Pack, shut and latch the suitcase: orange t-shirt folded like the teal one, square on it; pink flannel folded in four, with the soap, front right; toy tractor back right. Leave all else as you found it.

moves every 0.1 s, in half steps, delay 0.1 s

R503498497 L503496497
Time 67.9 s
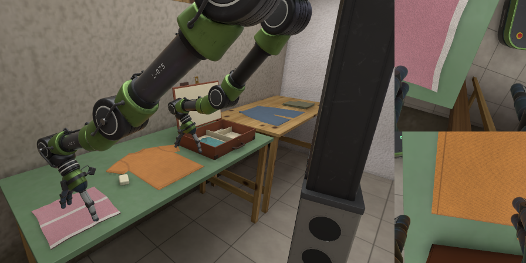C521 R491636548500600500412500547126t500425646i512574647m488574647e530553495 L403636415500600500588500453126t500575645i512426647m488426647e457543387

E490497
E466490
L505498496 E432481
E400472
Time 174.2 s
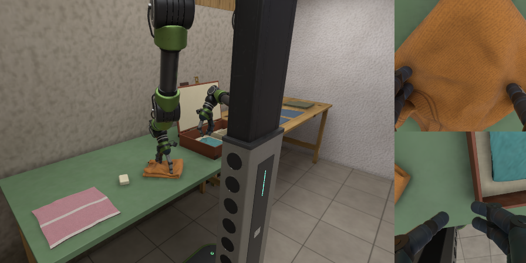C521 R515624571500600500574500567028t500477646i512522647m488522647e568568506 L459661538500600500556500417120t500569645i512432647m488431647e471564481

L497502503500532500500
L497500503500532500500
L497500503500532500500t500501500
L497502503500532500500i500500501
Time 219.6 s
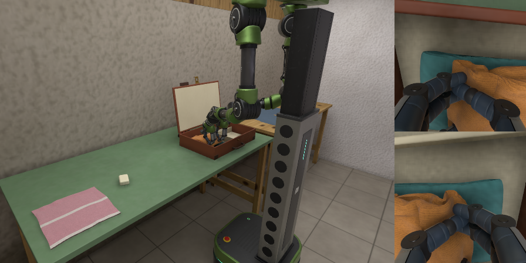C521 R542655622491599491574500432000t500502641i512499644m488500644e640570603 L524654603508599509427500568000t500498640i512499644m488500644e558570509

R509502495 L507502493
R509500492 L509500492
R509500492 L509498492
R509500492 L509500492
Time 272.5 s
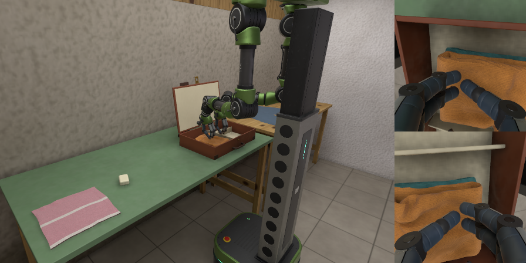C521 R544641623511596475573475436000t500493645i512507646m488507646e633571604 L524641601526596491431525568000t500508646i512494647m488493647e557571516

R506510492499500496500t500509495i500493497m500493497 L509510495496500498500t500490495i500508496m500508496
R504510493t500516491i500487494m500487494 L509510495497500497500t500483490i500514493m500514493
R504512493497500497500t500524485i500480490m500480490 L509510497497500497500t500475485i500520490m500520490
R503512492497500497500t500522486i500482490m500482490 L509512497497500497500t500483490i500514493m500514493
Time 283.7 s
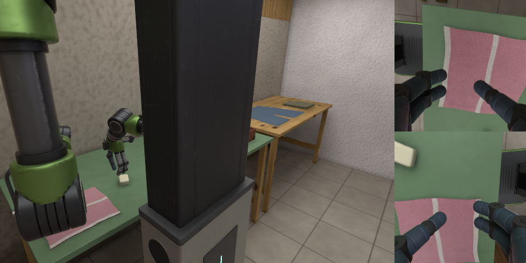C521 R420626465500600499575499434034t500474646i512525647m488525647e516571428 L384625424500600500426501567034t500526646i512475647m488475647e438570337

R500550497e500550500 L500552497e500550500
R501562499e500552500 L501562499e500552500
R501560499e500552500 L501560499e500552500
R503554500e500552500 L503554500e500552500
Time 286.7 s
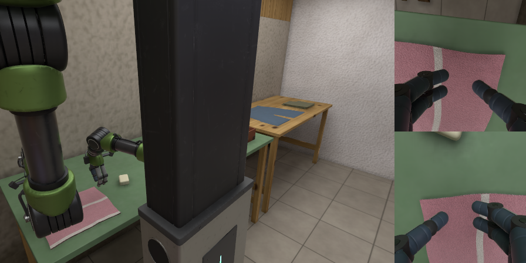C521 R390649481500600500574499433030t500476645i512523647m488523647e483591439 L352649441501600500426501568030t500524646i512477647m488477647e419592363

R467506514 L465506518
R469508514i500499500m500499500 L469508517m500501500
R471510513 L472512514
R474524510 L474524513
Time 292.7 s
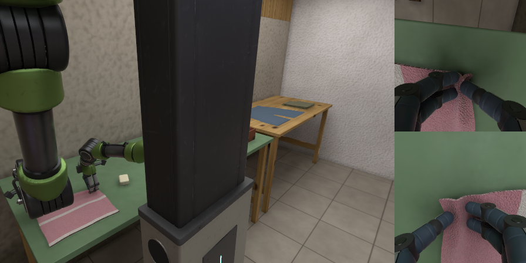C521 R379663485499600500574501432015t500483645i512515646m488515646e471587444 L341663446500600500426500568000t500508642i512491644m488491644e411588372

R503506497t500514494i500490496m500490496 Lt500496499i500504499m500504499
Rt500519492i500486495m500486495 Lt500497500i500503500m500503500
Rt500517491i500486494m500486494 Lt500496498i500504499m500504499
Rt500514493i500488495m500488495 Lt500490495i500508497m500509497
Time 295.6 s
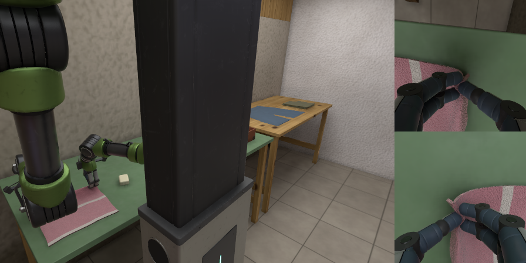C521 R382655483496600504573505432000t500493642i512507644m488506644e478589440 L344655444496600504427495568000t500506642i512494644m488493644e416591366

R523462477508500509500 L521462479508500509500
R526464475508500509500 L526464475508500509500
R527468473508500509500 L527468473508500509500
R527472473508500509500 L529472472508500509500
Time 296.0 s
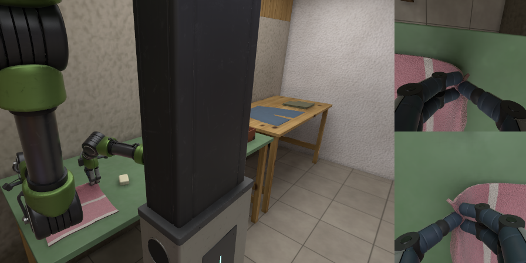C521 R386648479491599508573512432000t500493642i512507644m488506644e486592437 L348648440491599508427488568000t500506642i512494644m488493644e423593359

R529476472508500509500 L530476471508500509500
R530480471509500510500 L531480469509500510500
R533484468511500509500 L533482468509500510500
R534486467511500509500 L534486467509500510500
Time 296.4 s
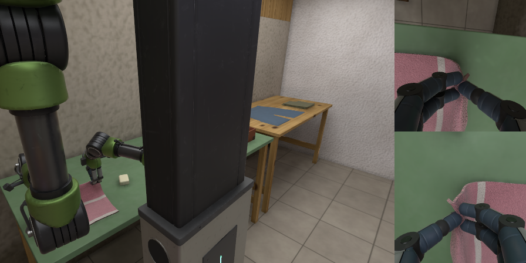C521 R390645474485598514572520433000t500493642i512507644m488506644e495593434 L353644435485598514428480567000t500506642i512494644m488493644e430593350

R534488467509500510500 L534488467509500510500
R534492467511500512500 L533492465511500512500
R534496467511500512500 L533496465511500512500
R534502467511500512500 L536502465511500512500
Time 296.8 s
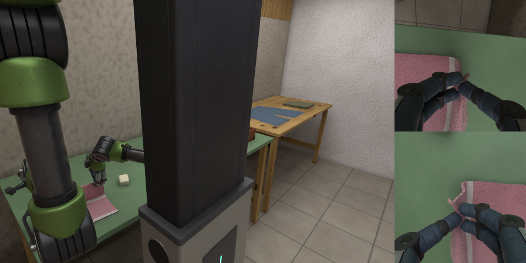C521 R396643468479596520570529435000t500493642i512507644m488506644e505593431 L358643429478596519430471565000t500506642i512495644m488493644e438593341

R534506467511500512500 L536508465511500512500
R534512467511500512500 L534512467511500512500
R534514467511500512500 L534516467512500511500
R533518468511500512500 L533518468511500512500
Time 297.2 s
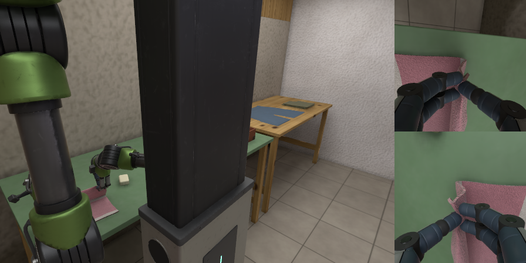C521 R402645462472593526568538437000t500493642i512507644m488506644e515593431 L364645424472593525432462563000t500506642i512495644m488493644e445591331

R531520469511500512500 L530520468511500512500
R530524471509500510500t500522486 L529522469511500512500
R529526472509500510500 L527526470511500512500
R527530473509500510500 L527530473509500510500
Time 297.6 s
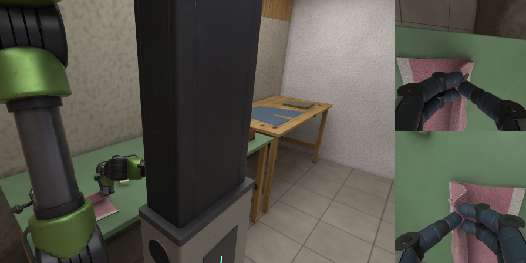C521 R407648457466589532565546439000t500493642i512507644m488506644e522592432 L369648419465588531435453560000t500506642i512495644m488493644e450588324

R526532475509500510500 L527534473509500510500
R524534476509498510500 L524532476509500510500
R523532477508498509500 L524534476508500509500
R521532481507500507500 L521532479508500506500
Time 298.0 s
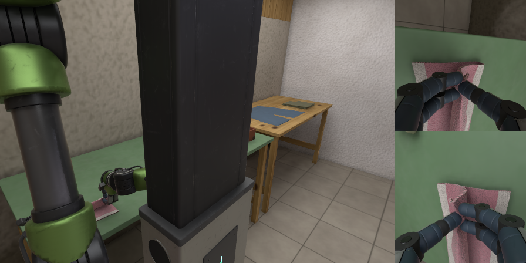C521 R411654453461585536562553443000t500493642i512507644m488506644e525591435 L373654414460585536438447558000t500506642i512495644m488493644e453586319

R518530484505500506500 L519528483507500505500
R513522488504500504500 L513522488504502504500
R510516491503500503500 L510514493504502504500
hold
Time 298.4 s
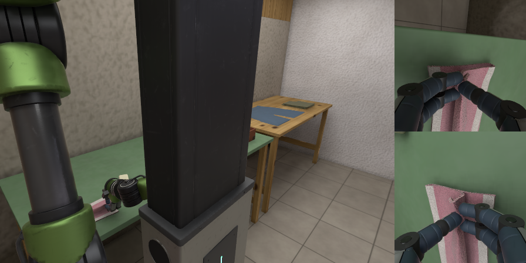C521 R413658451459582539560557444000t500493642i512507644m488506644e525591436 L375658412458582538440443556000t500506642i512495644m488493644e453585317

hold
hold
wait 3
L499500499
hold
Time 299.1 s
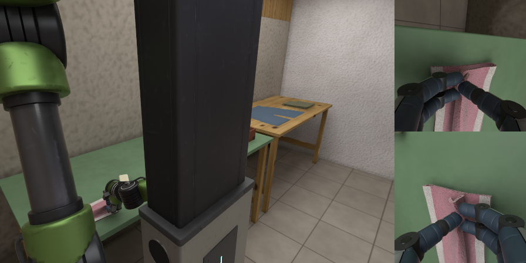C521 R413659451458582539560557444000t500493642i512507644m488506644e525591436 L376659412458582539440443556000t500506642i512495644m488493644e453585317

hold
hold
L500500497
Rt500520488i500484492m500484492 Lt500479488i500515492m500517492
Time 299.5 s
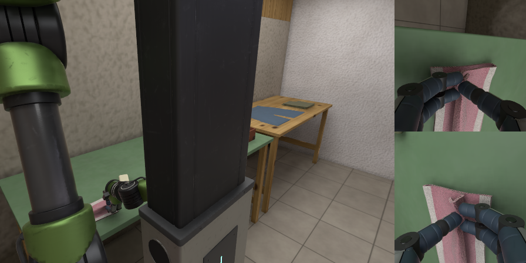C521 R413659451458582539560557444000t500493642i512507644m488506644e525591436 L376659412458582539440443556000t500506642i512495644m488493644e454585317

R501500499t500517491i500486494m500487494 L501500499499498499500t500484492i500511495m500513495
R503500497t500516492i500488495m500488495 L503500497t500486493i500510496m500511496
R503500497499500499500t500511495i500492497m500492497 L503500497497498497500t500491496i500506498m500507498
R506500497t500499500i500501500m500502500 L504502496t500502500i500497500m500498500
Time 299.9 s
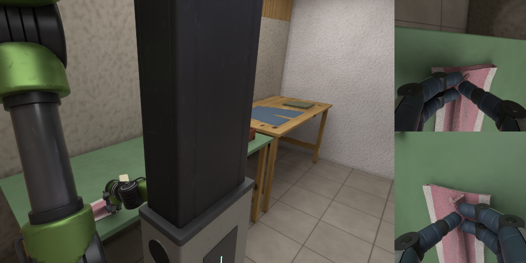C521 R413659450459582539560557444000t500493642i512507644m488506644e525591436 L376659411458583538439444556000t500506643i512494644m488493645e453585316

R506500497497500497500t500491503i500508502m500509502 L504500496496500496500t500509503i500491502m500492502
R507502496496500496500t500489503i500509502m500510502 L506500495496500496500t500510503i500490502m500492502
R510502491493500493500t500489503i500510502m500511502 L509500492495500494500t500512503i500490502m500491502
R515502487492500491500t500494501i500506501m500506501 L515502487493500493500t500507501i500494501
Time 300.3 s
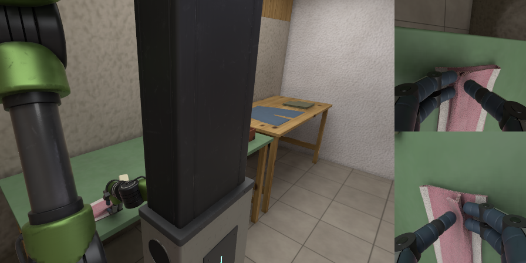C521 R415659450461584537562554443015t500483645i512515646m488516646e526591436 L377659410461585536438447557014t500516645i512485646m488485647e454585316

R522502480491500490500 L522502480491500490500t500503500m500497500
R527502476491500490500 L528502475491500490500t500501500i500498500m500498500
R530500471492500491500 L530500473491500490500i500499500
R530498471492500491500t500499500i500501500m500501500 L531500472492500491500t500501500i500499500m500498500
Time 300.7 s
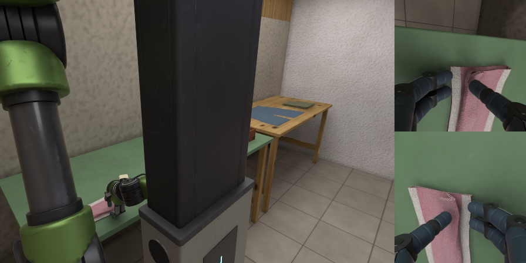C521 R419660446466588532565547440021t500480646i512518647m488518646e528590438 L381660407466589531435454560021t500520646i512481647m488482647e455583313

R530496473493500493500 L528496475493500493500i500499500m500499500
R527494476493500493500t500498500i500502500m500502500 L528494475493500493500t500502500i500498500m500498500
R525486477493500493500 L525486477493500495500
R524478479493500493500t500498500i500502500m500502500 L524478479495500494500t500502500i500498500m500498500
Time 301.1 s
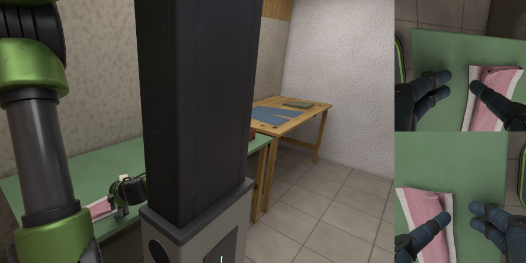C521 R424659441470591529567542438024t500479646i512520647m488520646e530589440 L386659402470591528433459562024t500521646i512480647m488480647e456581308

R518470484495500494500i500502500 L519470483495500494500
R513466488495500494500t500498500i500503500m500502500 L515466490495500494500t500502500i500498500m500498500
R509464492495500494500i500502500m500502500 L510464493495500494500
R506464495495500494500t500497500i500502500m500503500 L504464496495500494500t500503500i500497500m500498500
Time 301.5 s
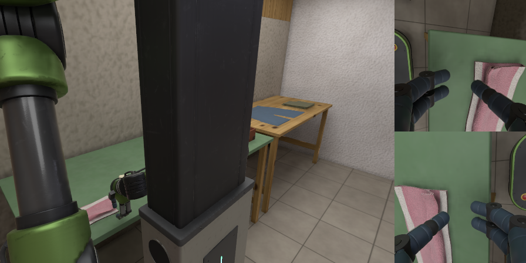C521 R427653438473593526568537437028t500477646i512522647m488522647e532589442 L389653400473593525431463563028t500523646i512478647m488478647e457578305

R503464497495500494500t500498500 L503462497495500494500t500502500i500498500
R501462499496500496500t500498500i500502500m500502500 L501462499495500494500t500502500i500498500m500498500
R500462500496500496500 L501462499496500496500
R500466500496500496500t500499500m500501500 L500466500496500496500i500499500m500498500
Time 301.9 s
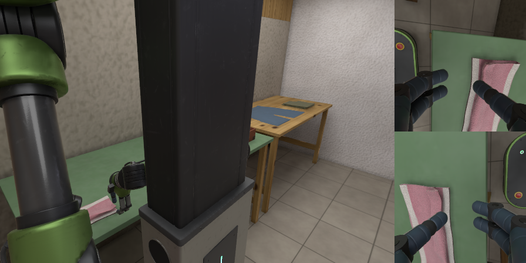C521 R427647438476594523569533436032t500475646i512524647m488524647e533588442 L389647399476595522430467564033t500526646i512476647m488476647e458578304

R500474500i500501500 L500474500
R500482500 L500482500
R500490500
hold
